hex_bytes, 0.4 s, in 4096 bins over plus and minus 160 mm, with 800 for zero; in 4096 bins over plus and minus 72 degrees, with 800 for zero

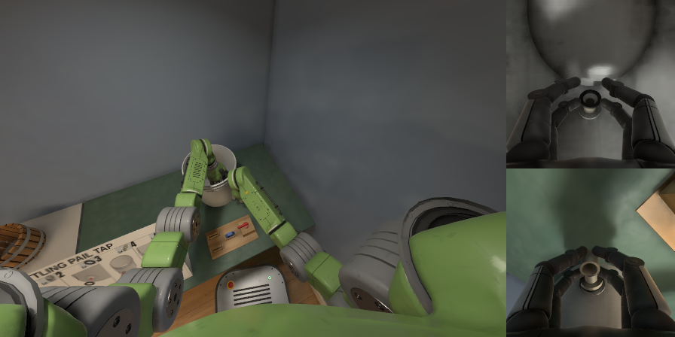R -54 756 382, -4 97 24, -44 21 -88, 5, tips 19 -11 145, 18 10 145, -18 15 145, -18 -15 145. L -142 744 422, 26 96 -12, 41 0 91, 30, tips 18 23 147, 18 -23 147, -18 -23 147, -18 23 147. Base. Camera 820, 0 82 58, 100 0 0

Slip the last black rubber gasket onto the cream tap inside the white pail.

800800800800800800FFF8008008008008008008008008008008008007D37FA80F800800800C29800800800800800800800800800800800800800800800
